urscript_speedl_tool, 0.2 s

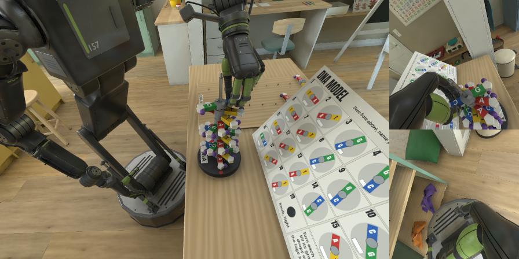R -329 762 420, 54 48 69, 12 77 -63, 96, tips 15 -12 123, 21 106 124, 4 106 125, -13 107 122, -28 104 102. L 69 267 359, -10 99 -5, -31 2 95, 11, tips 14 -35 124, 24 -60 125, 6 -61 125, -10 -43 56, -22 -42 51. Base. Camera 1307, -6 71 70, 100 8 0

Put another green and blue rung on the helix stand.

speedl(in_tool([0.000, 0.000, 0.000, 0.00, 0.00, 0.00]), a=5) # right
rq_move(0) # right
set_thumb([0.000, 0.000, 0.000]) # right
set_index([0.000, 0.000, 0.000]) # right
set_middle([0.000, 0.000, 0.000]) # right
set_ring([0.000, 0.000, 0.000]) # right
set_little([0.000, 0.000, 0.000]) # right
speedl(in_tool([0.000, 0.006, 0.005, 0.02, 0.00, -0.22]), a=5) # left
rq_move(255) # left
set_thumb([0.000, 0.000, 0.000]) # left
set_index([0.000, 0.000, 0.000]) # left
set_middle([0.000, 0.000, 0.000]) # left
set_ring([0.000, 0.000, 0.000]) # left
set_little([0.000, 0.000, 0.000]) # left
set_base([0.000, 0.000, 0.00])
